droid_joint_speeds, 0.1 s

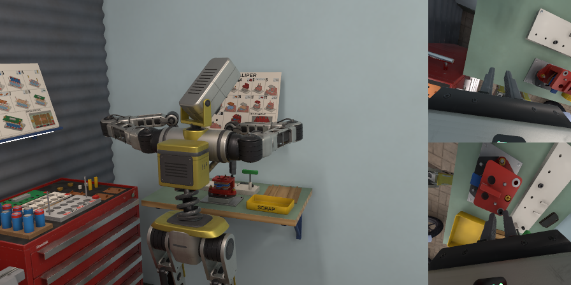R joints 95 21 -92 109 -86 88 137, 365 -23 135, 0 1 -100, 76 66 1, 17. L joints 107 74 -93 139 -84 93 -105, 309 252 179, 13 2 -99, 15 -99 0, 22. Torso joints 473. Base. Camera -1371 -723 651, 89 41 -20, 41 -91 -1

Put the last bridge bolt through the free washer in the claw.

[0.00, 0.26, 0.11, 0.18, 0.10, 0.08, -1.18, 0.85, -0.20, -0.62, -0.10, -0.32, -0.16, -0.08, 1.42, 0.79, 0.000, 0.000, 0.000, 0.00]
